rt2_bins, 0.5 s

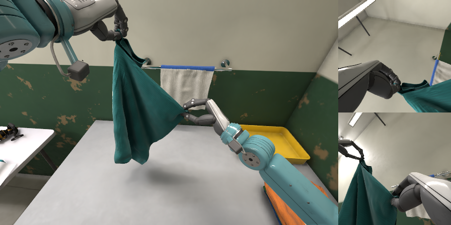R 528 3 356, 20 95 -23, 80 -2 60, 0, tips 9 44 121, 17 53 124, 3 57 124. L 530 169 571, 83 1 -56, -50 48 -72, 0, tips 15 -45 121, 23 -55 125, 4 -54 123. Base. Head 6 36. Camera 147 9 624, 81 8 -58, 10 -99 0

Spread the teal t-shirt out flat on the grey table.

0 125 112 151 102 77 129 255 128 128 128 128 128 128 128 128 128 128 136 122 128 131 128 255 128 128 128 128 128 128 128 128 128 128 128 128 128 128
